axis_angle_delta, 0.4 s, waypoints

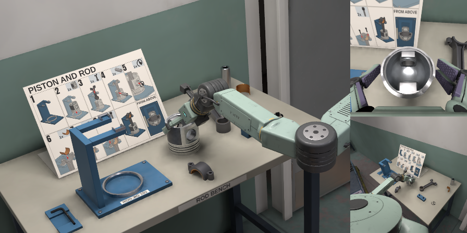R 820 169 849, 69 -25 -68, -34 -94 0, 120. Base. Camera -101 1444 1711, 52 -71 -47, -83 -54 -11

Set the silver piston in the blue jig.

position: 0.2 -0.1 -0.7; rotation: -0.75 0.66 0.01 0.1; gripper: 9.0
